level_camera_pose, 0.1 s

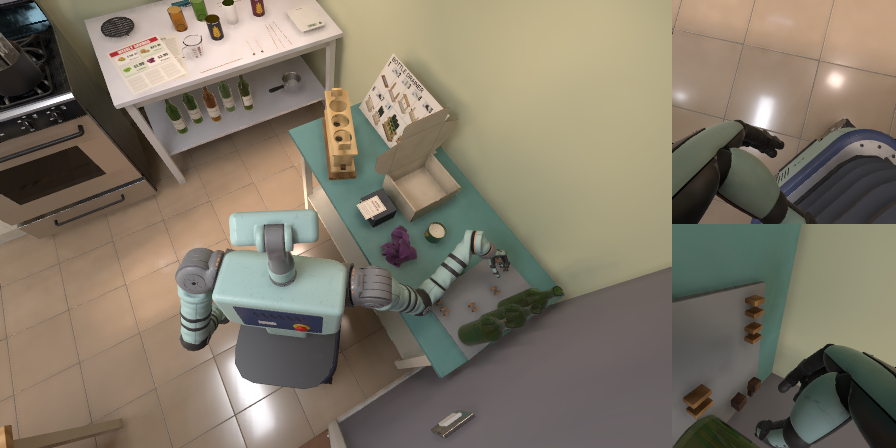R 668 1128 356, 40 56 -72, 84 10 54, 21, tips 12 16 104, 12 63 105, 5 37 62. L -368 1568 265, 78 62 6, 62 -78 -8, 81, tips 13 10 103, 18 -89 104, 3 -90 105. Base. Camera 2036, 4 90 43, 100 -4 0
R667782339540556428584510554021t500500500i500500500m500500500 L408892316578562506562422492081t500500500i500500500m500500500 B500500500

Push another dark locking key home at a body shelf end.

R677788333537563432581514557021m500499500
